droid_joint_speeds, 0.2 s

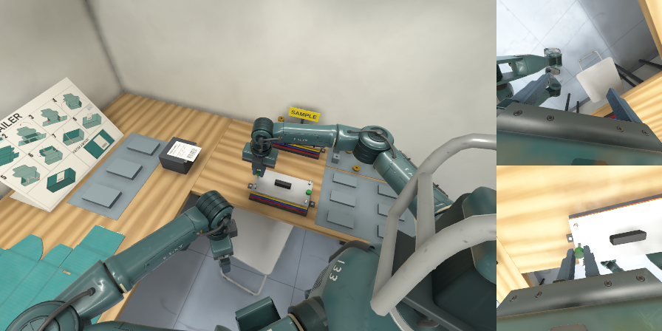R joints 93 5 -96 64 -87 86 -81, 543 4 956, 4 -1 -100, -65 -76 -1, 17. L joints 119 62 -112 135 -78 83 -26, 320 220 998, 0 0 -100, 100 -10 0, 110. Torso joints 390. Base. Camera 66 263 1654, 58 -26 -77, -39 -92 2

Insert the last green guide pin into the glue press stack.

[-0.04, 0.00, -0.02, -0.01, -0.02, -0.04, 0.00, 0.88, 0.00, 0.00, 0.00, 0.00, 0.00, 0.00, 0.00, 0.00, 0.000, 0.000, 0.000, 0.00]
